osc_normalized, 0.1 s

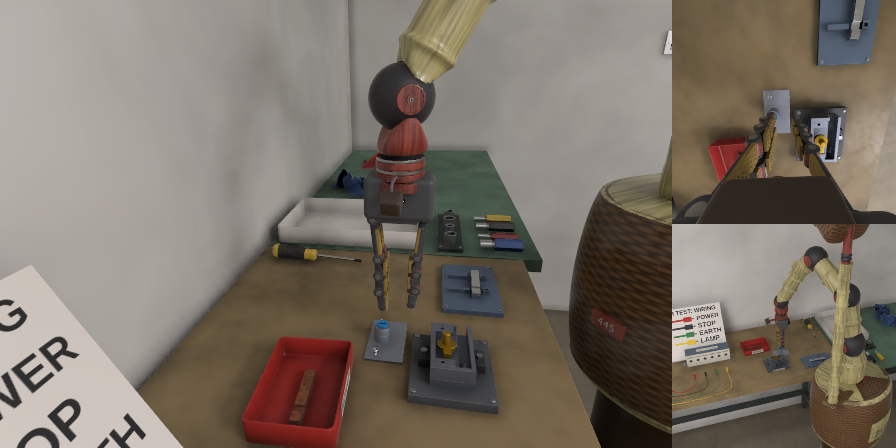R 541 -56 90, 1 0 -100, -89 46 -1, 26. Camera 753 448 412, -22 -91 -36, -97 25 -4

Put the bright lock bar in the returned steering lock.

[-0.136, -0.032, 0.001, 0.002, 0.008, -0.005, 0.61]
